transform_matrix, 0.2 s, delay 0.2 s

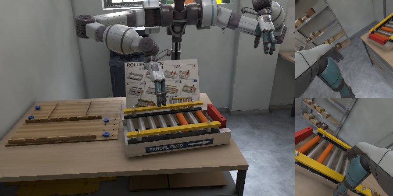R 729 -197 1017, 2 1 -100, 100 9 3, 112, tips 21 -7 154, 33 124 155, 9 127 155. L 525 379 1179, 0 0 -100, -100 0 0, 119, tips 21 14 152, 30 -130 154, 6 -130 154. Base. Camera 1812 -271 1512, -91 1 -42, 4 100 -5
right matrix: -0.091 0.996 0.025 0.729 0.996 0.091 0.010 -0.197 0.007 0.026 -1.000 1.017; gripper: 0.112; thumb: 0.021 -0.007 0.154; index: 0.033 0.124 0.155; middle: 0.009 0.127 0.155
left matrix: 0.000 -1.000 0.000 0.525 -1.000 0.000 -0.001 0.379 0.001 0.000 -1.000 1.179; gripper: 0.119; thumb: 0.021 0.014 0.152; index: 0.030 -0.130 0.154; middle: 0.006 -0.130 0.154
base: 0.000 0.000 0.000

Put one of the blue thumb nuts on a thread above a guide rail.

right matrix: -0.064 0.998 0.013 0.754 0.998 0.063 0.015 -0.287 0.014 0.013 -1.000 1.017; gripper: 0.081; thumb: 0.021 0.010 0.154; index: 0.033 0.108 0.155; middle: 0.009 0.110 0.155
left matrix: 0.000 -1.000 0.000 0.524 -1.000 0.000 0.000 0.378 0.000 0.000 -1.000 1.180
